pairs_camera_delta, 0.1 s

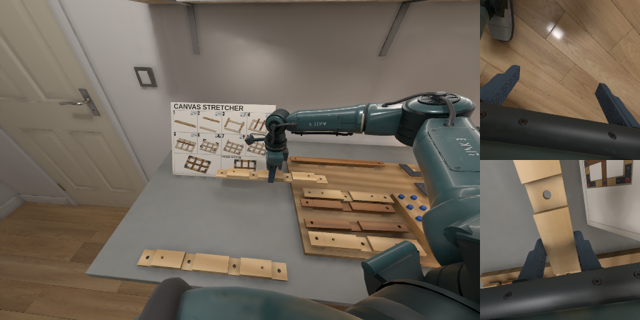R 112 54 613, 0 80 61, 9 -60 79, 39. L -344 866 424, 0 77 64, -94 23 -27, 110. Base. Head -20 39. Camera 1341, 0 -77 -63

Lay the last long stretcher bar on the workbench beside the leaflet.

R: position x=-54 y=+2 z=-3 rotation rx=+0.1 ry=-0.1 rz=+0.1 grip=-10 | L: position x=+0 y=+0 z=+0 | base forward=+0 left=+0 turn_left=+0.0 | head pan=+0.1 tilt=+0.1
